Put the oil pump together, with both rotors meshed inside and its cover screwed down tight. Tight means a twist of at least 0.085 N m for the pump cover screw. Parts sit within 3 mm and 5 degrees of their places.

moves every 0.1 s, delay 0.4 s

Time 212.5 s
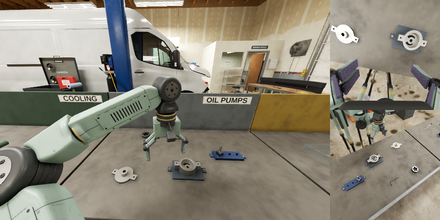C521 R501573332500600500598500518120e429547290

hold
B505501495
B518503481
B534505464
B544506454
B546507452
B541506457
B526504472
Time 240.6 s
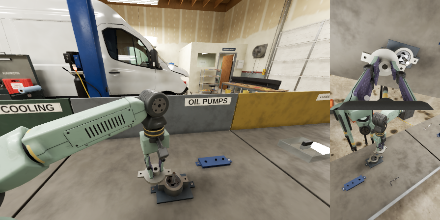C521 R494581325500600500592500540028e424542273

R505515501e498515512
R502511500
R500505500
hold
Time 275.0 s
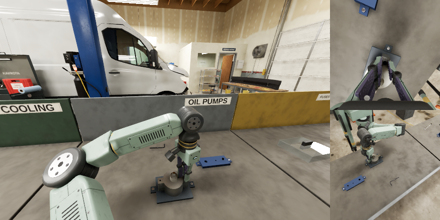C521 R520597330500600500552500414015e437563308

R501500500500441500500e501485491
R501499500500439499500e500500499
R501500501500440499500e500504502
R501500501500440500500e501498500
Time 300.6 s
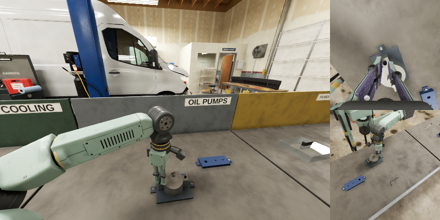C521 R496596327500600500517500599015e422548278

R498500501500440500500e499503501
R498500501500442500500e499502500
R498500501500441500500e501496497
R499500500500441500500e500498497
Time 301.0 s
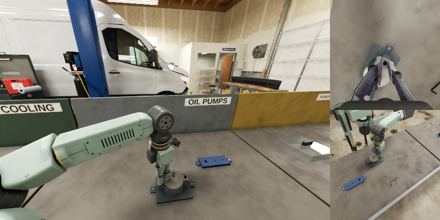C521 R496596328500600500434500575015e422548278

R499500500500441500500e499503501
R498501499500440501500e499502500
R498501499500442501500e499499498
R498500499500448500500e498503499
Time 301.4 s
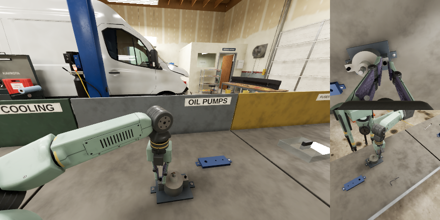C521 R495596329500600500400500496015e422548278

R498500500500457500485
R498501500500474500500
Re500498498
hold
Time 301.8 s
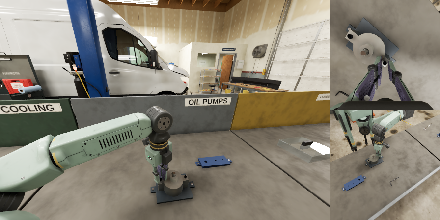C521 R495596328500600500439500421015e422548277

R500500500500500500500
hold
hold
hold
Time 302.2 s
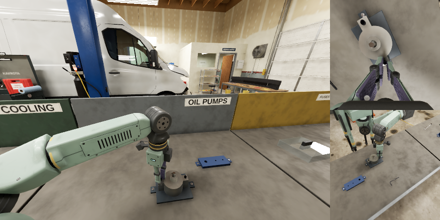C521 R494596328500600500466500406008e422547275

R501500501500524500500
R502500502500549500500
R502500502499558500500
R503500502500558499500e499519513
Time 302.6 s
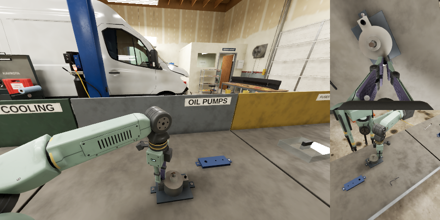C521 R494596328500600500467500406008e422547276

R503500501500558499500e500509507
R503500500500558499500e501505505
R503500500500559500500e501501503
R503500499500557500500e501498500
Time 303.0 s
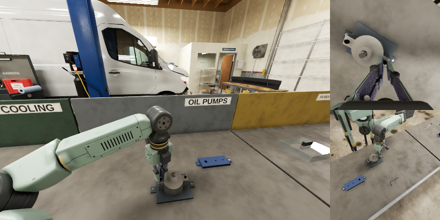C521 R495596329499600500415499448008e421555281

R502500498500558500500e501501502
R502500498500559500500e500501501
R501500498500558500500e500498499
R501500497499559500500e500500500
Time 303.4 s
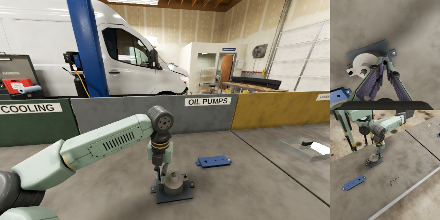C521 R496596329500600500405500531008e421557284

R500500497499559500500e500503501
R500500497500559500500e499500498
R499500497500558500500e499495495
R499500498500557500500e499498497
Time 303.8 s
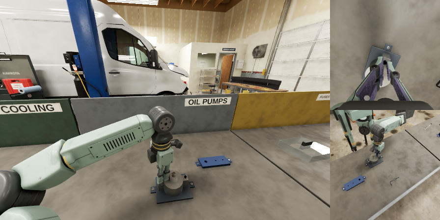C521 R497596328500600500463500593008e421557284

R498500498500558500500e499503499
R498500498500558500500e499501498
R497500499500557500500e500496496
R497500500500559500500e499500498
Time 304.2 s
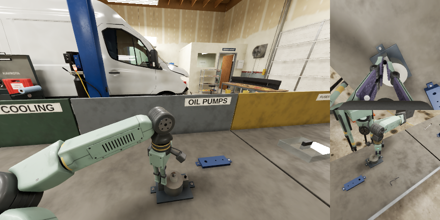C521 R497596327500600500548500588008e421557283

R497500500500558500500e499503500
R497500501500558500500e499500498
R497500502500558500500e499508504
R498500502501554500500
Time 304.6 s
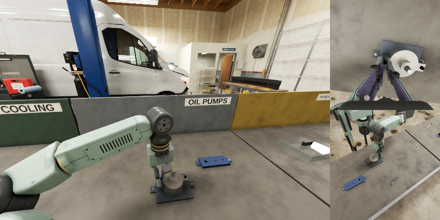C521 R496596326501600500598500520008e420557282

R499500501501534500500
hold
R500500500500502500500
hold
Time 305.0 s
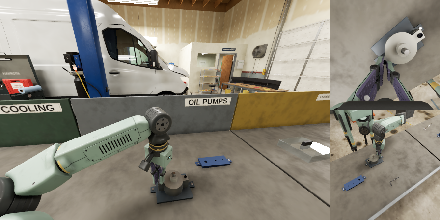C521 R494596326500600499579499439008e419559282

hold
R500500500500500500510
R500500500500500500507
hold
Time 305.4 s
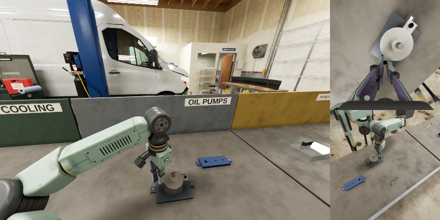C521 R494596327500600500565500424008e419564285

hold
R500500500500496500500
R502500500500475500500e501484492
R503500500500453501500
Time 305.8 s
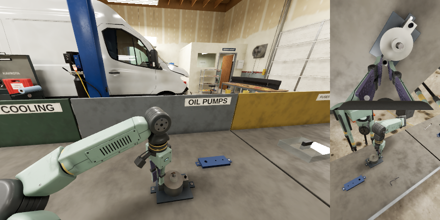C521 R494596327500600500565500424015e419564285

R503499500500443501500e504465482
R502499500500441500500
R501499501500441499500e504479487
R501500501501442499500e502495497
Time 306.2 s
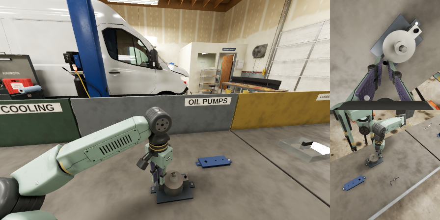C521 R495596327500600500582500443015e420561284

R502500501500441500500e501497499
R502500501500441500500e502497500
R501500501500440500500e500501502
R501500501500441500500e499505504
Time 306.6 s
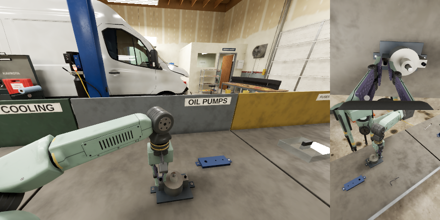C521 R496596327500600500596500528015e422548277

R500500502500441500500e499506505
R500500502500441500500e500500501
R500500502500440500500e501498500
R499500502500440500500e500500500
